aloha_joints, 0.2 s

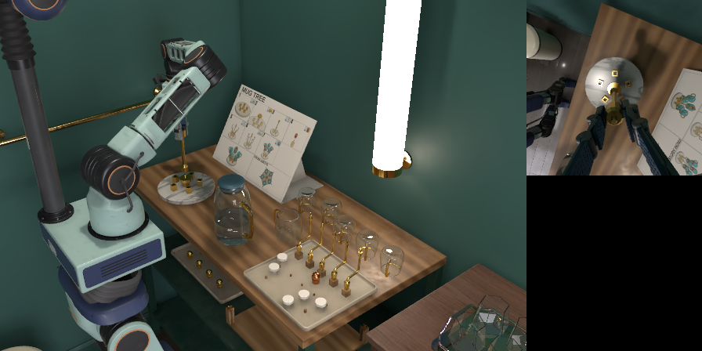R joints -6 61 71 82 -57 78 -46, 434 401 1028, -1 0 -100, 81 58 -1, 28. Torso joints 424. Base. Camera -392 -1197 1894, 51 70 -51, 80 -59 -2
[-0.110, 1.061, 1.237, 1.428, -1.000, 1.360, -0.808, 0.20, 0.424, 0.000, 0.000, 0.000]

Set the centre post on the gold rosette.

[-0.102, 1.074, 1.229, 1.440, -1.004, 1.337, -0.808, 0.14, 0.424, 0.000, 0.000, 0.000]
